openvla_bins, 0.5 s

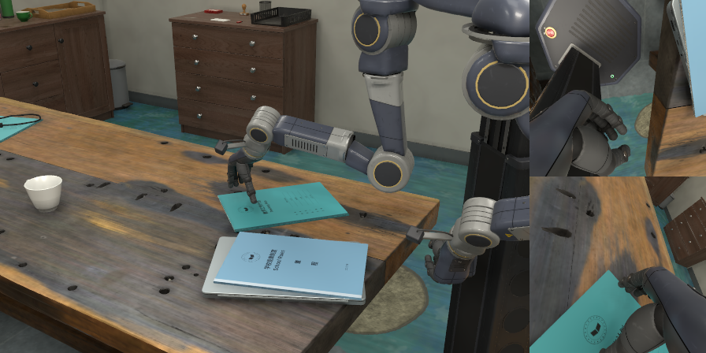R -57 37 1533, 7 91 41, -49 -33 80, 96, tips 15 -12 123, 21 106 124, 4 106 125, -13 107 122, -28 104 102. L 343 156 1216, -3 -17 99, -2 -99 -17, 13, tips 14 -33 124, 21 -61 125, 3 -61 125, -13 -62 122, -28 -63 109. Camera 698, -1 -92 -40

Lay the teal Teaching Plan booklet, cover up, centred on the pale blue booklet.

126 142 98 126 30 84 254 128 128 128 128 128 128 128 128 128 128 128 128 128 128 128 128 128 128 128 128 128 34 128 128 128 128 128 128 128 128 128 128 128 128 128 128 128
